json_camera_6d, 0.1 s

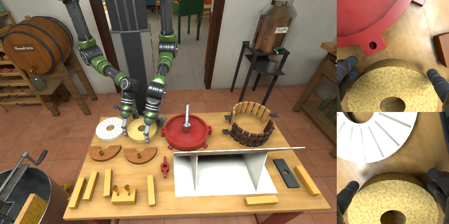R -213 72 948, 1 72 69, 30 -66 68, 112, tips 0 -65 146, 12 64 147, -12 64 147. L -79 106 903, 6 73 68, -47 62 -63, 112, tips 0 65 146, 12 -64 147, -12 -64 147. Base. Camera 730, -3 -73 -68
{"right": {"position": [-0.213, 0.072, 0.948], "rotation": [-0.954, -0.200, 0.224, 0.300, -0.664, 0.685], "gripper": 0.112, "thumb": [0.000, -0.065, 0.146], "index": [0.012, 0.064, 0.147], "middle": [-0.012, 0.064, 0.147]}, "left": {"position": [-0.079, 0.106, 0.903], "rotation": [0.881, 0.280, -0.381, -0.469, 0.620, -0.629], "gripper": 0.112, "thumb": [0.000, 0.065, 0.146], "index": [0.012, -0.064, 0.147], "middle": [-0.012, -0.064, 0.147]}, "base": [0.000, 0.000, 0.000]}

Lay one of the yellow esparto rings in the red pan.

{"right": {"position": [-0.204, 0.073, 0.946], "rotation": [-0.954, -0.197, 0.224, 0.298, -0.666, 0.684], "gripper": 0.112, "thumb": [0.000, -0.065, 0.146], "index": [0.012, 0.064, 0.147], "middle": [-0.012, 0.064, 0.147]}, "left": {"position": [-0.087, 0.104, 0.907], "rotation": [0.881, 0.280, -0.382, -0.469, 0.619, -0.630], "gripper": 0.112, "thumb": [0.000, 0.065, 0.146], "index": [0.012, -0.064, 0.147], "middle": [-0.012, -0.064, 0.147]}, "base": [0.000, 0.000, 0.000]}
